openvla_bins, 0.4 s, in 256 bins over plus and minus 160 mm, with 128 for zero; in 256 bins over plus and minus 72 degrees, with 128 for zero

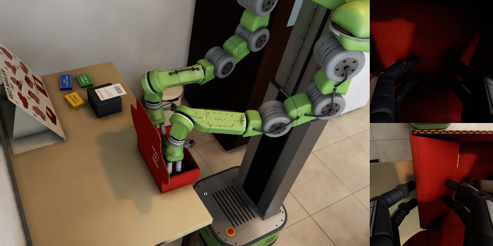R -121 54 1357, -6 77 63, 46 58 -67, 49, tips 18 -33 146, 18 32 147, -18 32 147, -18 -33 147. L -76 174 1299, -29 74 61, 44 66 -60, 41, tips 18 28 146, 18 -29 147, -18 -28 147, -18 28 146. Base. Camera 1062, 11 -71 -70

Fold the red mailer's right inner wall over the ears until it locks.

139 128 139 129 120 137 88 128 132 128 128 128 128 128 124 128 128 132 128 128 128 128 128 128 128 105 128 128 128 128 128 128 128 128 128 128 128 128 128 128 128
